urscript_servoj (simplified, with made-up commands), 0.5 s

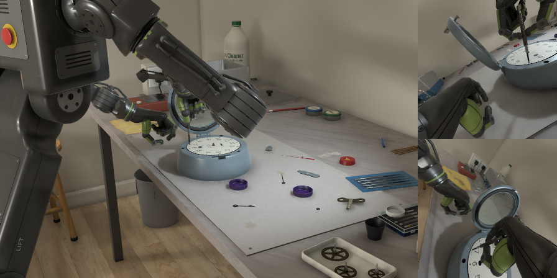R joints 29 42 -59 126 17 -70 46, 404 -95 123, 10 3 -99, 91 41 10, 0, tips 17 35 106, 19 52 108, 7 45 63, -10 43 56, -22 41 51. L joints 49 40 -97 98 -13 -25 93, 449 45 26, 16 -34 -93, -83 47 -31, 3, tips 17 -34 107, 18 -60 107, 6 -43 74, -10 -40 66, -21 -39 59. Torso joints 472. Base. Camera -638 -989 554, 74 59 -33, 61 -79 -4
right: servoj([0.5143, 0.7377, -1.0311, 2.2040, 0.2911, -1.2146, 0.8018])
right: rq_move(255)
right: set_thumb([0.017, 0.035, 0.106])
right: set_index([0.019, 0.052, 0.108])
right: set_middle([0.007, 0.045, 0.063])
right: set_ring([-0.010, 0.043, 0.056])
right: set_little([-0.022, 0.041, 0.051])
left: servoj([0.8598, 0.7031, -1.6860, 1.7166, -0.2334, -0.4390, 1.6166])
left: rq_move(248)
left: set_thumb([0.017, -0.034, 0.107])
left: set_index([0.018, -0.060, 0.107])
left: set_middle([0.006, -0.043, 0.074])
left: set_ring([-0.010, -0.040, 0.066])
left: set_little([-0.021, -0.039, 0.059])
set_torso([0.472])
set_base([0.000, 0.000, 0.0000])

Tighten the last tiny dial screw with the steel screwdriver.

right: servoj([0.4175, 0.4686, -1.0122, 2.1802, -0.0963, -1.7181, 1.1629])
right: set_thumb([0.020, 0.048, 0.099])
right: set_index([0.022, 0.041, 0.100])
right: set_ring([-0.011, 0.043, 0.056])
right: set_little([-0.021, 0.041, 0.052])
left: servoj([0.8604, 0.7024, -1.6866, 1.7166, -0.2325, -0.4397, 1.6162])
left: rq_move(247)
left: set_middle([0.006, -0.043, 0.073])
